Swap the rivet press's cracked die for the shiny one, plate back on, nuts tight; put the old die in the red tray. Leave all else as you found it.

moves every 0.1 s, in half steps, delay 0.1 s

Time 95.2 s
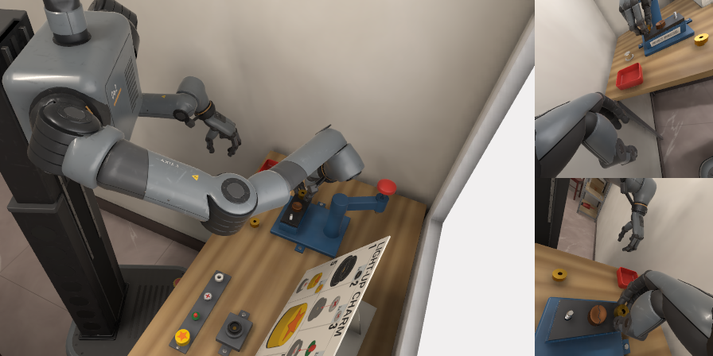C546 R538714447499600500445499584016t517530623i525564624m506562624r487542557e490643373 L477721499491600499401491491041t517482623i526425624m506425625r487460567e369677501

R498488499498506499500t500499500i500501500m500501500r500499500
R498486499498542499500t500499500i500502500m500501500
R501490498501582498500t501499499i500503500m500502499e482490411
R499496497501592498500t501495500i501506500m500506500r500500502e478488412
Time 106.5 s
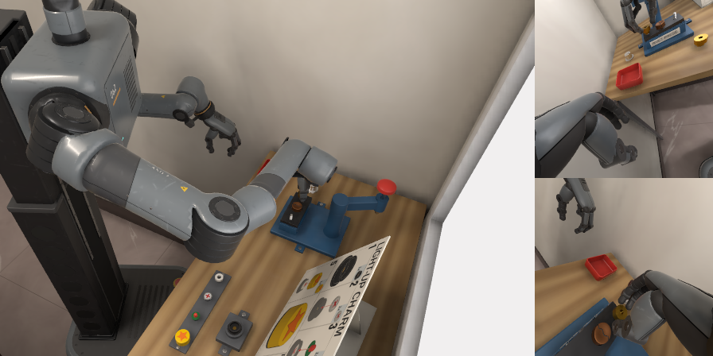C546 R538712447499600498518502598030t517523623i526570624m506570624r487541560e487637354 L477721499491600499401491491041t517482623i526425624m506425625r487460567e369677501

R497498501503578499500
R499498502501590498500
R499500504501604498500m500499500r500500501
R501500504501616498500r500500501
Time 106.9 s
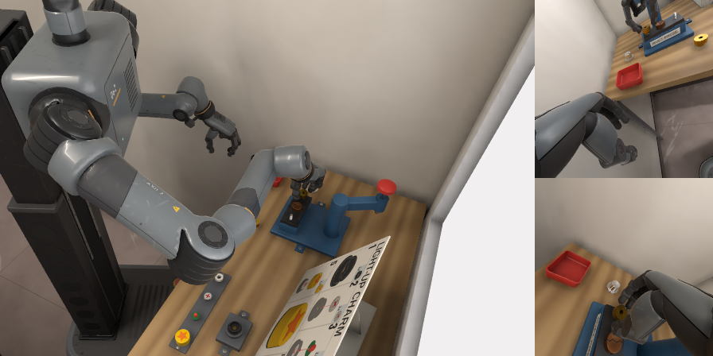C546 R538712447499600499571502570031t517523624i526570624m506571625r487540566e481649351 L477721499491600499401491491041t517482623i526425624m506425625r487460567e369677501

R501498503499620497500
R501498503499622497500e496552596
R501500503499622497500e505532608
R501502503499622497500
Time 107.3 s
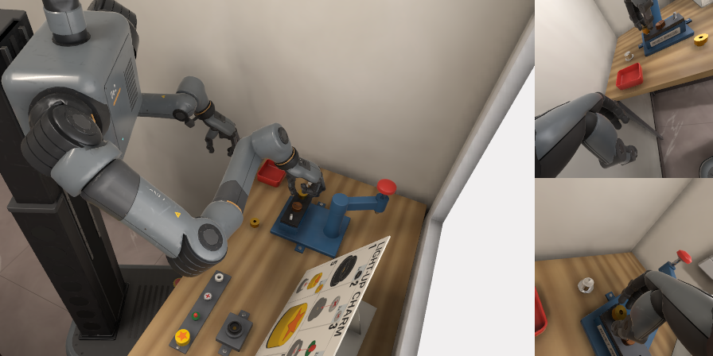C546 R538712448499600501600501491031t517523624i526570624m506571625r487540567e477663365 L477721499491600499401491491041t517482623i526425624m506425625r487460567e369677501

R501506503498620499500e496514626
R499508502498584499500
R497502501496536499500
R499500497498508499500
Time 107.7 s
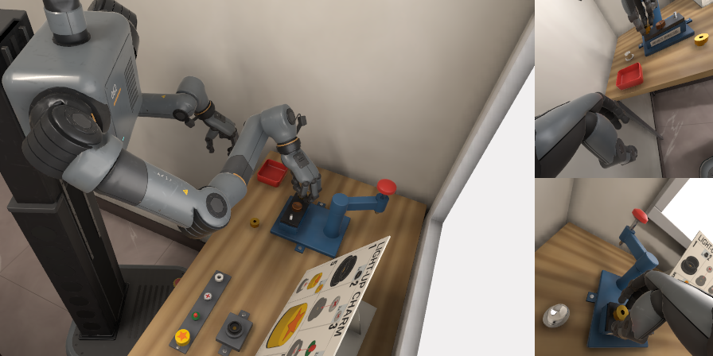C546 R538713448500600501564501423031t517523624i526570624m506571625r487540567e477666388 L477721499491600499401491491041t517482623i526425624m506425625r487460567e369677501

hold
R500500500500500500500
hold
Rt500504500i500497500m500496500
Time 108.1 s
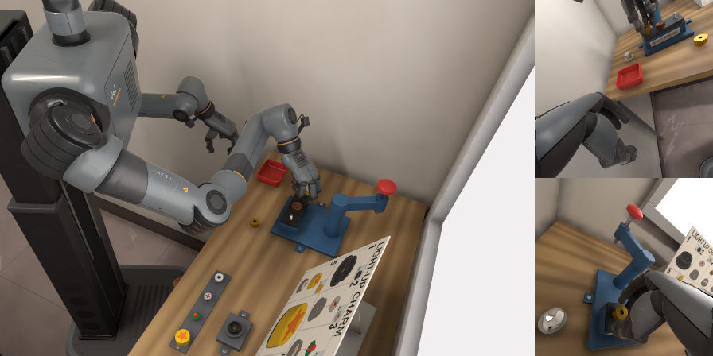C546 R538713448500600500561500420031t517523624i526570624m506571625r487540567e477666390 L477721499491600499401491491041t517482623i526425624m506425625r487460567e369677501

R500502500t500505500i500496500m500495500
Rt500505500m500495500
R501502498t500505500i500496500m500495500
R500502500t500504500i500496500m500495500
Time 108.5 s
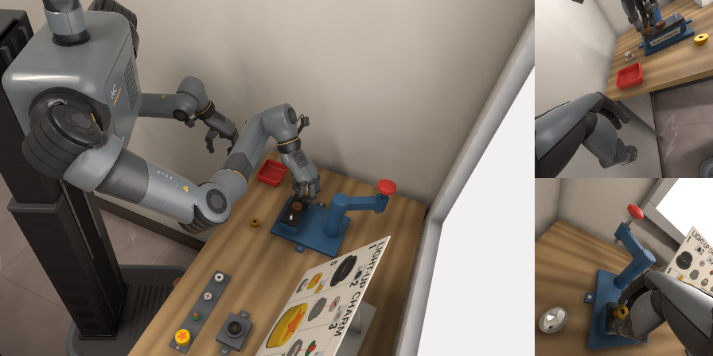C546 R538714448500600500560500420023t517527624i525567624m506566625r487540567e477666390 L477721499491600499401491491041t517482623i526425624m506425625r487460567e369677501

Rt500499500i500501500m500495500
R500502500500488500500t500503499i500499500m500499499
R500502500500448500500t501513496i500494498m500494497r500500498
R500502500500410500500t503524492i499489497m500490495r500500497e508490405
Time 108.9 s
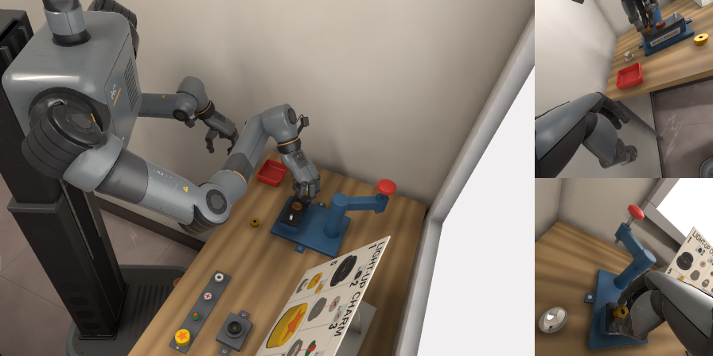C546 R538714448500600500561500421020t516528624i525567625m506563625r487540567e477667389 L477721499491600499401491491041t517482623i526425624m506425625r487460567e369677501

R498500499500390500500t503525491i499488496m500488495
R498500499501382503500t503526491m500488495r500500497e507464384
R500500500501380503500i499488497r500500497
R498500499500378500500e505444406
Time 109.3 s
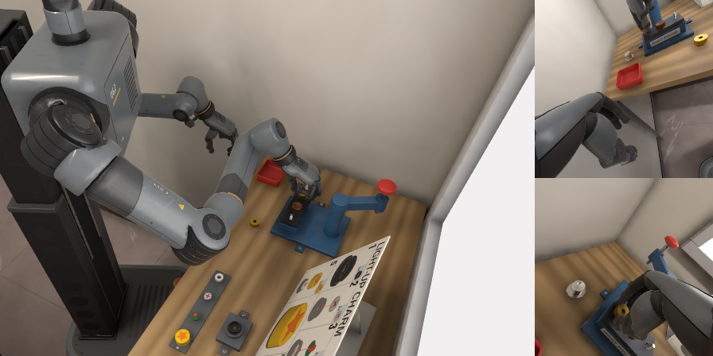C546 R538714448500600499599500486016t517531623i525565624m506563624r487540563e478662367 L477721499491600499401491491041t517482623i526425624m506425625r487460567e369677501

R498500499502378501500r500500497
R498500499502386501500
R497500501502404501500
R499500502501418503500t502523491i499486495m500487494r500501498
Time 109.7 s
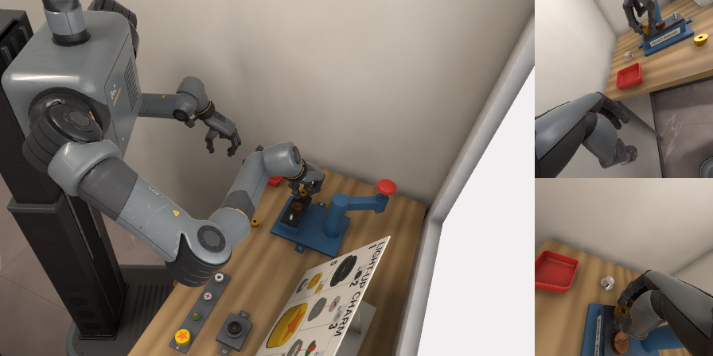C546 R538714447500600499580501560016t517532623i525566625m506563624r487540560e480649351 L477721499491600499401491491041t517482623i526425624m506425625r487460567e369677501

R499500502499426502500
R500500500500428500500
R500500500500430500500t503524491i499488496r500501498
R500500500500430500500
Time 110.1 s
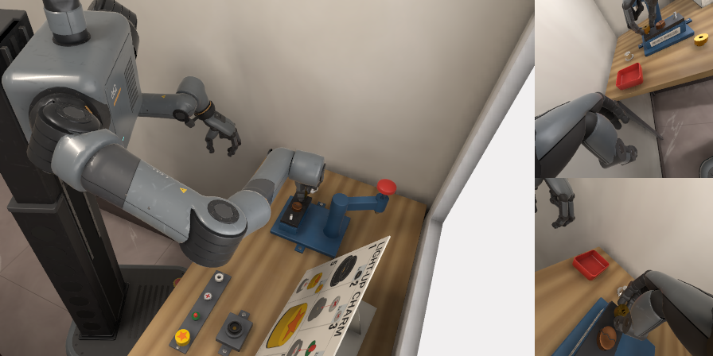C546 R538714447500600499525500597016t517531623i525565624m506563624r487541558e487636354 L477721499491600499401491491041t517482623i526425624m506425625r487460567e369677501

R499500502499418502500e509534558
R499500502499400502500
R497498501500410500500
R497498503500450500500
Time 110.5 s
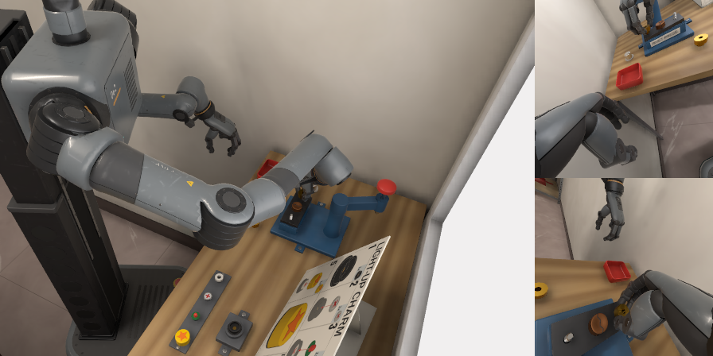C546 R538714447500600500465500594016t517531623i525565624m506562624r487542556e490640366 L477721499491600499401491491041t517482623i526425624m506425625r487460567e369677501

hold
hold
hold
R497498501t501514496i500493499m500494498r500501500
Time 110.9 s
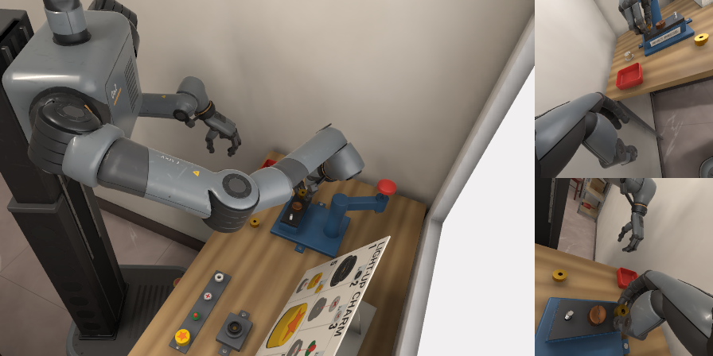C546 R538714447500600500445500584016t517530623i525565624m506562624r487542556e491641373 L477721499491600499401491491041t517482623i526425624m506425625r487460567e369677501

R497494501t500501500i500499500m500499500r500501500
R497492501t500499500i500501500m500501500r500499500
R498490499500508500500t500499500i500502500m500502500r500499500
R498490499501544498500t500500499i500503499m500502499
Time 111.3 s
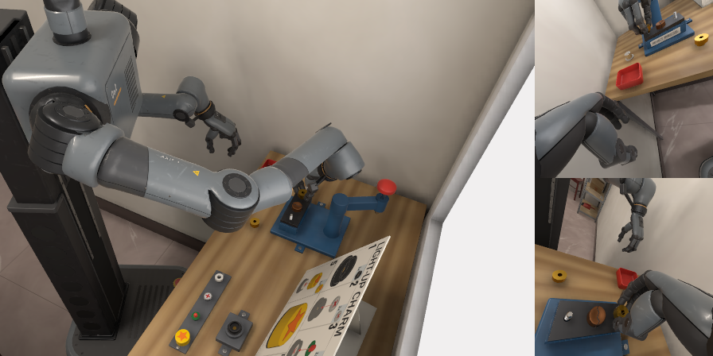C546 R538713448499600500445500584020t517528624i525565624m506563625r486542556e491641373 L477721499491600499401491491041t517482623i526425624m506425625r487460567e369677501

R501494498499580497500t500499500i500503500m500503500
R497498497500590500500t500496499i500504500m500506500r500499503e484480418
R498498499502584501500t501495500r500499505
R498500499500580500500t500497500r500499505e484488450
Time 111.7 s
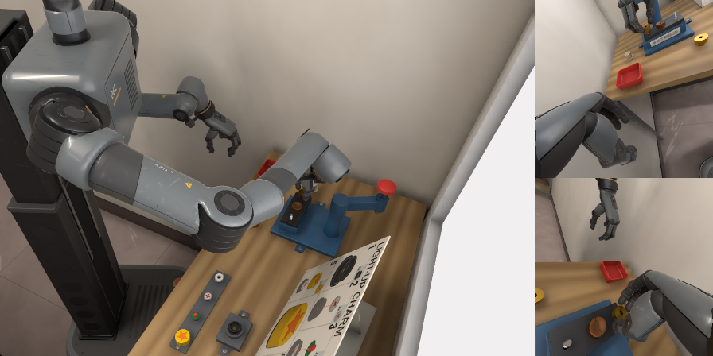C546 R538712447500600499489501599025t517526624i526569624m506567624r487541557e489638360 L477721499491600499401491491041t517482623i526425624m506425625r487460567e369677501

R497500501501578498500r500499506e477514458
R497500503503576499500m500501500r500500505
R497500501503576499500r500500504
R499500502501586498500
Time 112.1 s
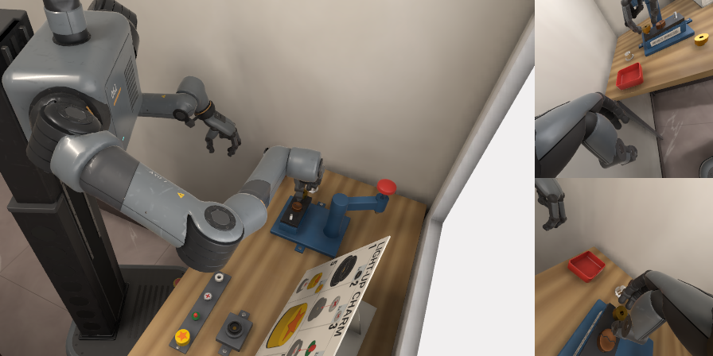C546 R538712447499600499538501592031t517522623i526571624m506570624r487540563e484640351 L477721499491600499401491491041t517482623i526425624m506425625r487460567e369677501

R499500502501602498500r500500501
R501500503501614498500r500500501
R503500503499620497500e489566573
R504500501498622499500
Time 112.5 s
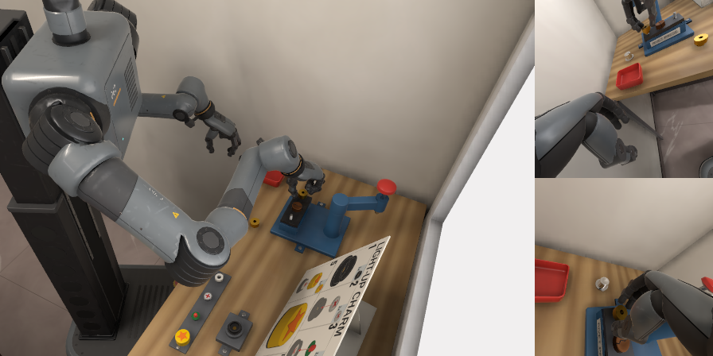C546 R537712448499600500588501547031t517522624i526571624m506571624r487540566e479655355 L477721499491600499401491491041t517482623i526425624m506425625r487460567e369677501

R502500501498622499500
R500504500498622499500e496534621
R500508500498622499500
R499506502498590499500
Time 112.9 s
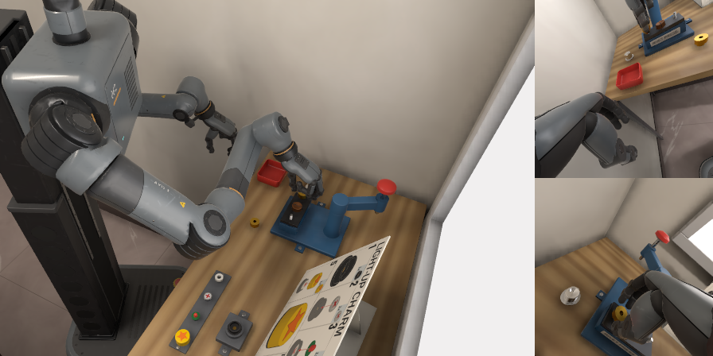C546 R538712448500600501587501451031t517522624i526571624m506571624r487540567e478665377 L477721499491600499401491491041t517482623i526425624m506425625r487460567e369677501

R497504501496542501500
hold
hold
hold
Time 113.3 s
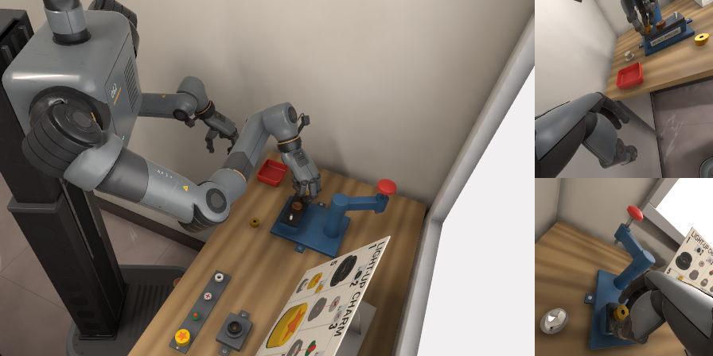C546 R538713448500600500560500420031t517522624i526571624m506571624r487540567e477666390 L477721499491600499401491491041t517482623i526425624m506425625r487460567e369677501

hold
R499502502t500503500i500498500m500497500
R500504500t500505500i500496500m500496500
Rm500496500
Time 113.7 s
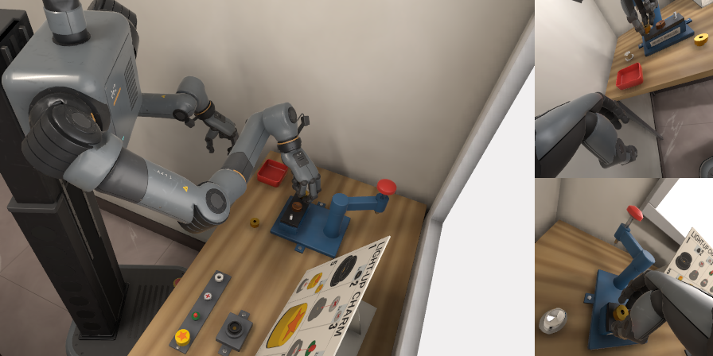C546 R538713448500600499561499420030t517523624i526570624m506570624r487540567e477666390 L477721499491600499401491491041t517482623i526425624m506425625r487460567e369677501

R499504497t500504500i500497500m500496500
Rt500504500i500497500m500496500
R500502500502494501500i500496500m500496500
R500500500502458501500t500499500i500501500m500495500e508496452
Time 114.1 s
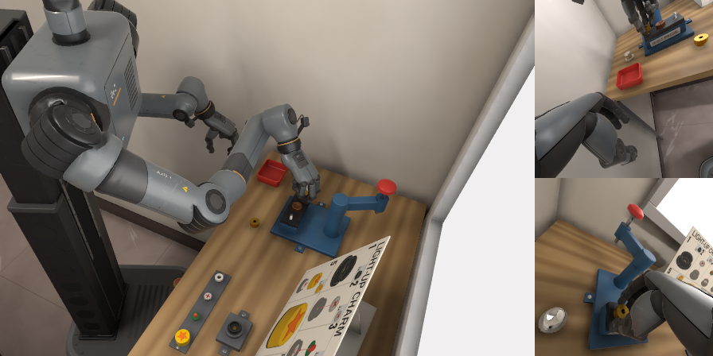C546 R538714448500600499561499420022t517528624i525567624m506566624r487540567e476667390 L477721499491600499401491491041t517482623i526425624m506425625r487460567e369677501

R500500500500416500500t501509497i500497499m500496498r500500499
R498500499500392500500t502518495i499493498m500493497r500500497
R497500501500382500500t502522493i499490498m500491496e507468384
R497500501500380500500t502523492i499490497m500490496r500500497
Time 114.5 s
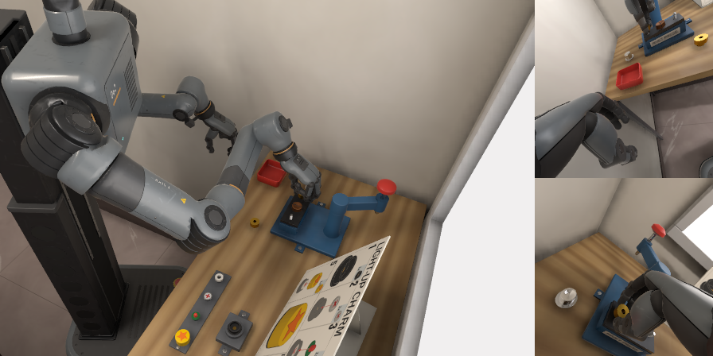C546 R538714448500600500592500461018t517529623i525565624m506563624r487540566e478665374 L477721499491600499401491492041t517482623i526425624m506425625r487460567e369677501

R498500499502380501500t502524491i499488496m500488495r500500497e505444402
R498500499501380503500r500500497
R498500499501382503500r500500497
R497500501502398501500r500500497
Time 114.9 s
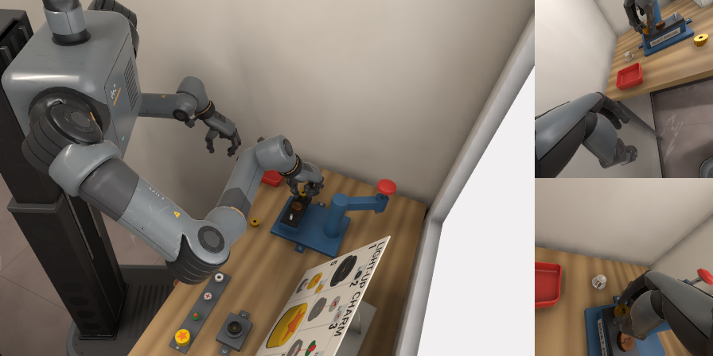C546 R538714447500600499588501547016t517531623i525565624m506564624r487540562e479654354 L477721499491600499401491492041t517482623i526425624m506425625r487460567e369677501

R497500501502416501500
R499500502501426503500r500501498
R500500500499430502500
R500500500500430500500
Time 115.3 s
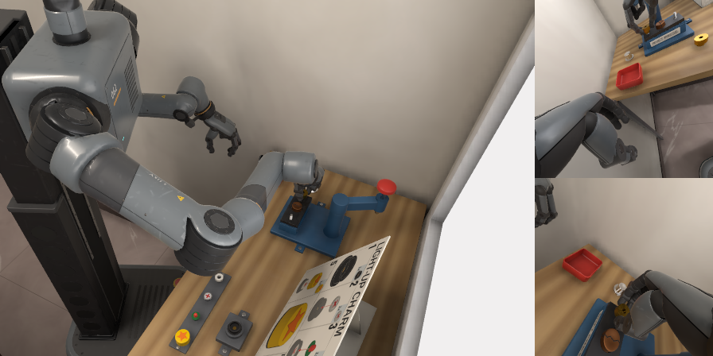C546 R538714447500600500540500592016t516531623i525565624m506564624r487540559e485638352 L477721499491600499401491491041t517482623i526425624m506425625r487460567e369677501

R499498502500430500500r500501498
R499498502498422499500e509534552
R499498502498404499500
R499498502499404502500
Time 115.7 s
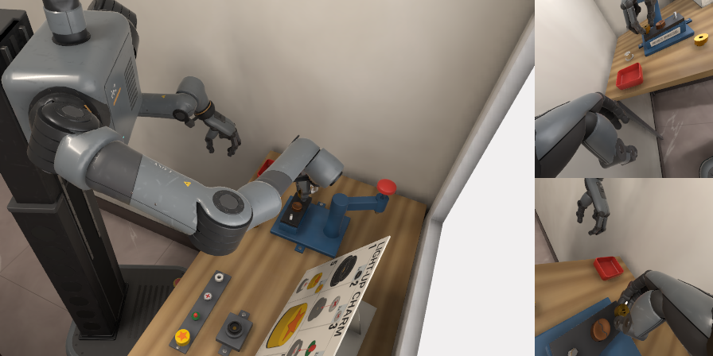C546 R538714447501600499487501599016t516531623i525565624m506564624r487542557e489638360 L477721499491600499401491491041t517482623i526425624m506425625r487460567e369677501

R497498503501440503500
R497498503
hold
hold
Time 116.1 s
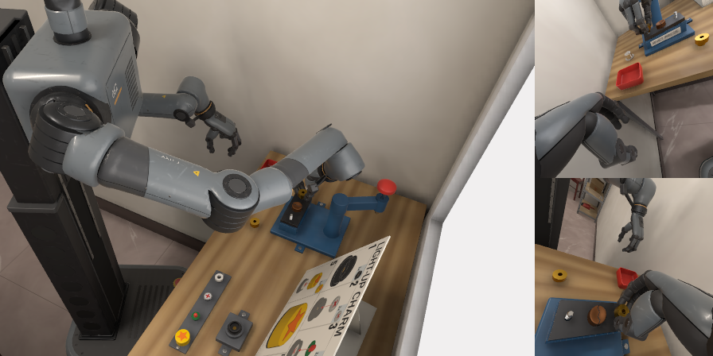C546 R538714447499600500445499584016t517530623i525564624m506563624r487542556e491641373 L478721499491600499401491491041t517482623i526425624m506425625r487460567e369677501

R497496501t502516495i499493498m500493497r500501500
R497494501t501504499i500498499m500498499r500501500
R497490501t500499500i500501500m500501500r500499500
R497488501499508497500t500499500i500502500m500501500r500499500
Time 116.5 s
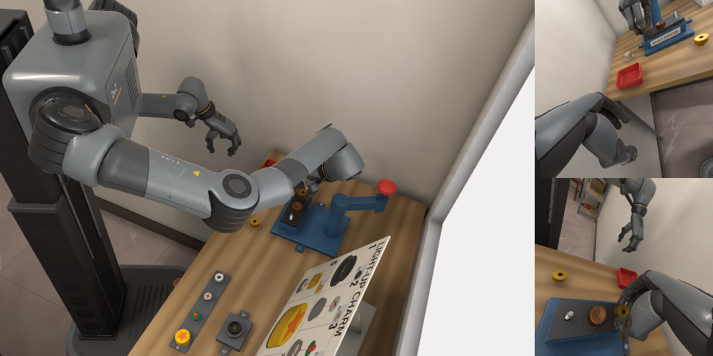C546 R538714447499600500445499584017t516529623i525564624m506563624r486543556e491641373 L477721499491600499401491491041t517482623i526425624m506425625r487460567e369677501

R500490500499544497500t500499500i500502500m500502500
R501496498500580500500t500499500i500503500m500503500e483490416
R499498497500590500500t501496499i500505500m500505500r500499503
R499498497501584498500t501496500i500504501m500505500r500499505
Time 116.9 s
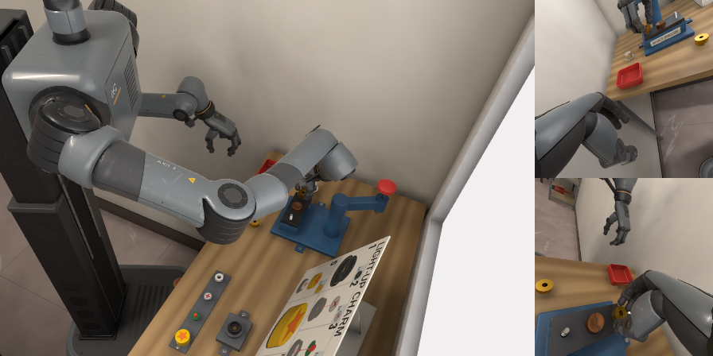C546 R538712448500600499472501596023t516526624i525567624m506566624r487542556e489640364 L477721499491600499401491491041t517482623i526425624m506425625r487460567e369677501

R498500499503580499500r500498506e482492447
R497500501502578501500r500499506
R497500503502576501500r500500505e476534472
R497500503503576499500
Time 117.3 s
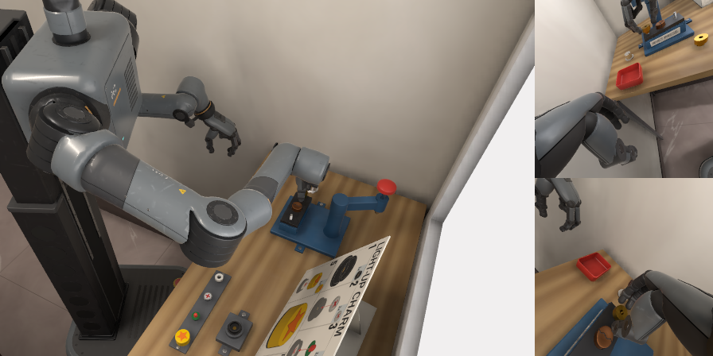C546 R538712447499600499532501595031t517522623i526571625m506570624r487540563e486638352 L477721499491600499401491491041t517482623i526425624m506425625r487460567e369677501

R497502501501586498500t500501500r500500502
R501500503499602497500r500500501
R503500503499614497500r500500501
R504500501501620498500e489566573
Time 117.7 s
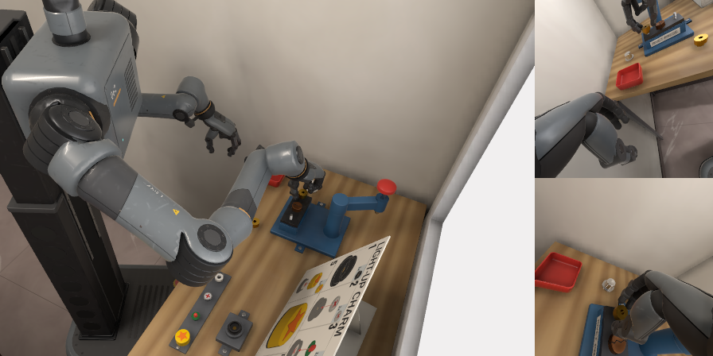C546 R537712448499600499582501557031t517523623i526571625m506570624r487540566e480651352 L477721499491600499401491491041t517482623i526425624m506425625r487460567e369677501

R502500501501622498500
R502500501498622499500e500542610
R500504500497622501500
R502506501497622501500
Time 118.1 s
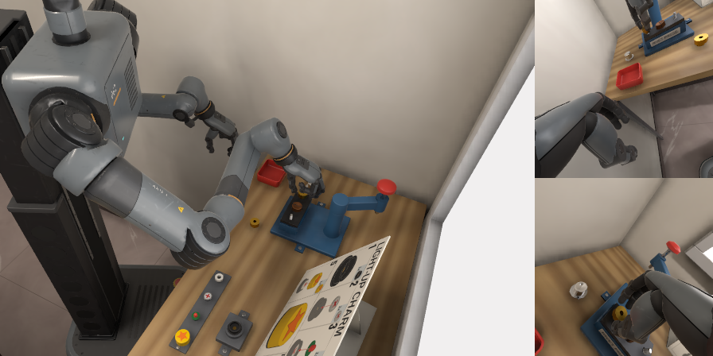C546 R538712448500600501596501472030t517523623i526571625m506570624r487540567e478664370 L477721499491600499401491491041t517482623i526425624m506425625r487460567e369677501

R497508501497590501500
R496504501496542501500
hold
hold
